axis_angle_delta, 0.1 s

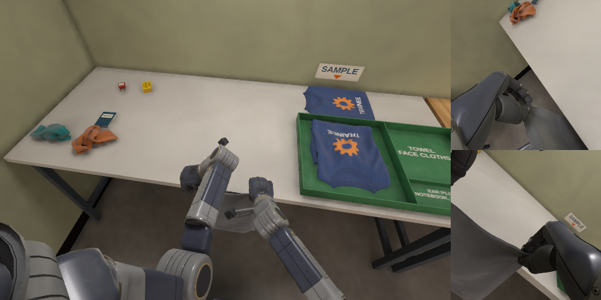R 510 -17 81, 30 6 -95, 93 18 31, 0, tips 15 38 125, 20 51 126, 3 49 126, -12 47 122, -28 49 110. L 509 193 82, 0 0 -100, -8 -100 0, 0, tips 14 -44 122, 21 -57 125, 4 -57 125, -13 -53 122, -27 -53 109. Base. Head 10 50. Camera 109 10 791, 63 11 -77, 17 -98 0

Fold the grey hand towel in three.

right position: 0.0 0.1 0.0; rotation: -0.97 0.26 0.01 0.1; thumb: 0.3 3.0 -1.4; index: -0.1 -1.9 -0.8; middle: 0.2 -0.7 -0.4; ring: 0.0 0.0 0.0; little: 0.0 0.0 0.0
left position: 0.0 0.1 0.0; rotation: -0.98 0.12 0.12 0.1; thumb: 0.5 -2.1 -1.0; index: -0.1 1.5 -0.6; middle: 0.0 0.8 -0.4; ring: 0.1 0.1 -0.1; little: 0.0 0.0 0.0
base: 0.0 -4.3 0.1
